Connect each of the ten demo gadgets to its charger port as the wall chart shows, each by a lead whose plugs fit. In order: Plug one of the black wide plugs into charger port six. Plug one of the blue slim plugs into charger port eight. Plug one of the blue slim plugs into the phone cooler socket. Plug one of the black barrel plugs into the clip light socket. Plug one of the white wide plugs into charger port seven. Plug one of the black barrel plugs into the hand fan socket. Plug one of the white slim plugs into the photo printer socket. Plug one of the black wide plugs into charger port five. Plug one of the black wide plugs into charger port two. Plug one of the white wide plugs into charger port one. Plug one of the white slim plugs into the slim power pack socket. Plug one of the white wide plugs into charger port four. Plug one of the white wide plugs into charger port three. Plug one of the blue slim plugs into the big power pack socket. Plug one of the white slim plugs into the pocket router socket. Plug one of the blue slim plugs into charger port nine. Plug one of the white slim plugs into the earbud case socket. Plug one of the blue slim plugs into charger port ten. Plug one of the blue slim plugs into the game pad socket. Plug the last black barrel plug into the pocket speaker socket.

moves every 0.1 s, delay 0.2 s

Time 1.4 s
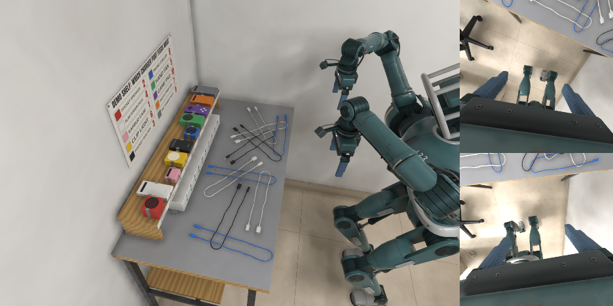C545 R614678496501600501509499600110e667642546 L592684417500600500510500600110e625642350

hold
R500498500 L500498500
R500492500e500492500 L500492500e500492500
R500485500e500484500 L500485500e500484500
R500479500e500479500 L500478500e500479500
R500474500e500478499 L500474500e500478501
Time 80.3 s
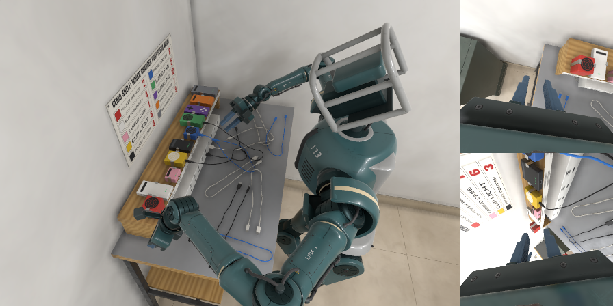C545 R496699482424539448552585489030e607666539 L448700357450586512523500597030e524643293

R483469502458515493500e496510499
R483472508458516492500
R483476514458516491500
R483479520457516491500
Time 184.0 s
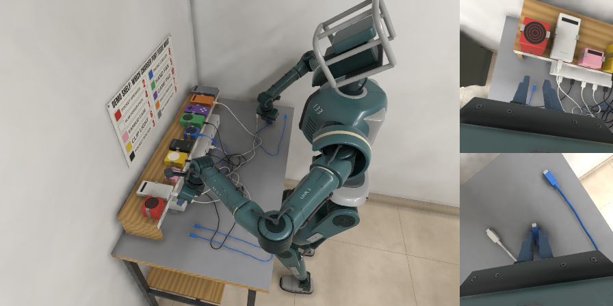C545 R559766568521593531583499444012e606681586 L460719406459590510523500597028e532667343

R485463515500480500500
R477465515500473500500
R470468515500468500500
R468471515500466499500
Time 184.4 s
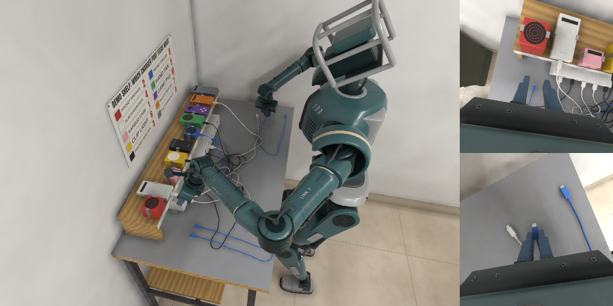C545 R553752574512593535595500468012e610675587 L460719406459590510523500597028e532667343

R467472515501465499500
R467473515501465500500
R467474515500465500500
R467476514500465500500
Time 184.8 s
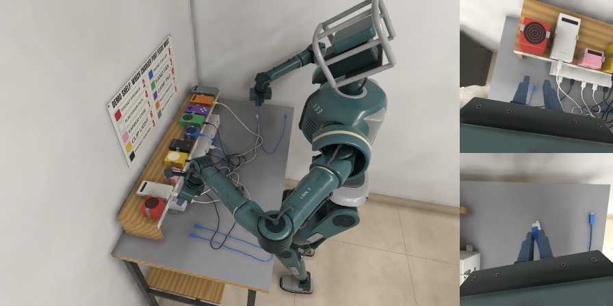C545 R539740581493593537598500518012e611671588 L460719406459590510523500597028e532667343

R466480512501465500500
R465485510501465500500
R464492508501465500500
R463497507501465500500e487500500
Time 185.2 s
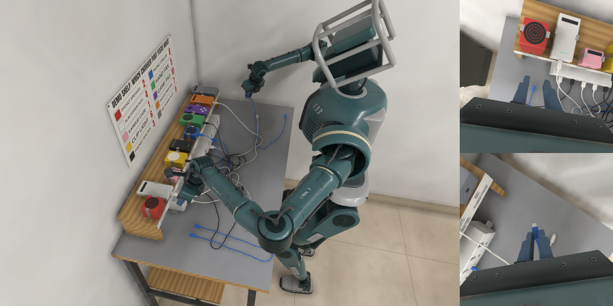C545 R525732586476593529577500564012e611670588 L460719406459590510523500597028e532667343

R464501506501465501500
R464502505500467501500
R466506506500475501500
R466507507501485501500
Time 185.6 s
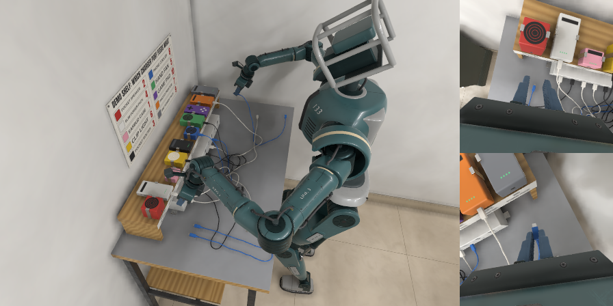C545 R509731588464592514537501593012e604671588 L460719406459590510523500597028e532667343

R469507507501493500500
R473505506
R484503503
R495501501
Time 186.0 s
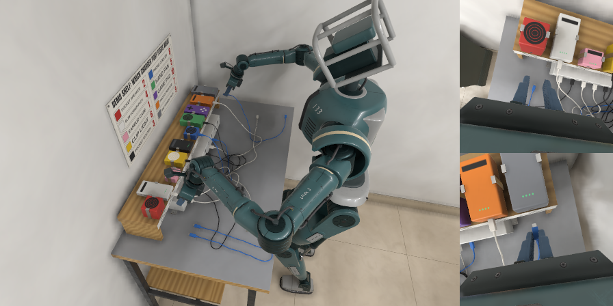C545 R496734591462592509523500597012e592675585 L460719406459590510523500597028e532667343

hold
hold
hold
R500500500
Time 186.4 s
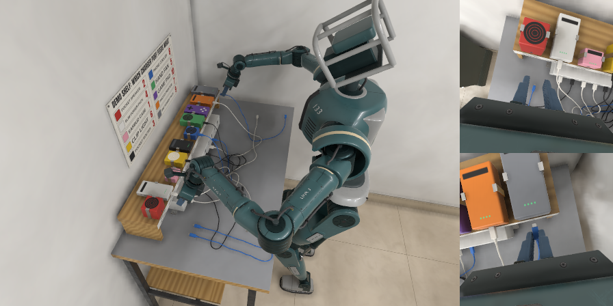C545 R495734591462592509523500597012e591675585 L460719406459590510523500597028e532667343

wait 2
R498499502
R495498503500501500500
R494498502
R495499501
R496500501
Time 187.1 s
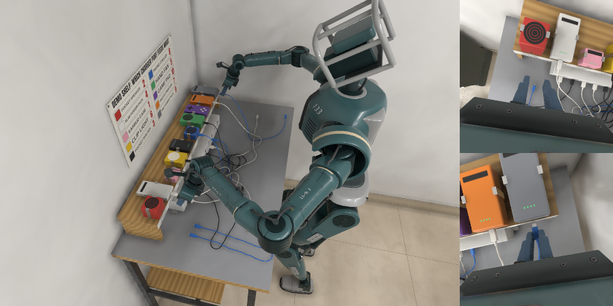C545 R493734592462592509524500597012e589676584 L460719406459590510523500597028e532667343

R496500502
R495500502
R495500501
R493500501
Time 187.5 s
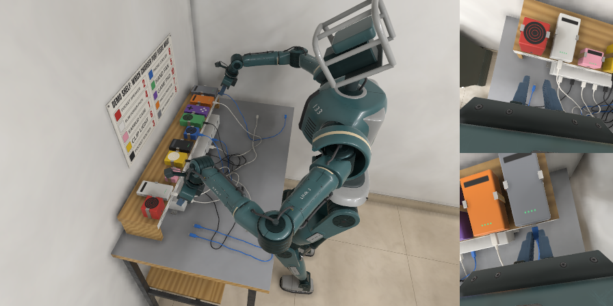C545 R491734593462592509524500597012e588676584 L460719406459590510523500597028e532667343

R491501502
R490501502
R490501503
R490501502
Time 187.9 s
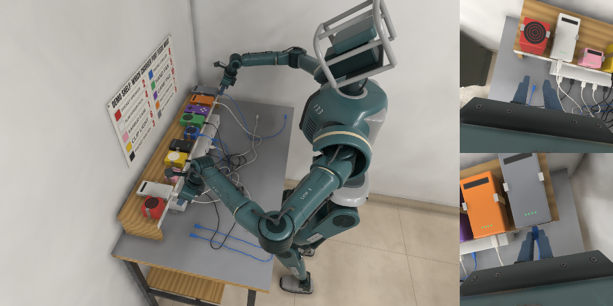C545 R490733593463592509524500597012e586676583 L461718406458590510523500597028e532667343

hold
hold
R498501500
R502501499
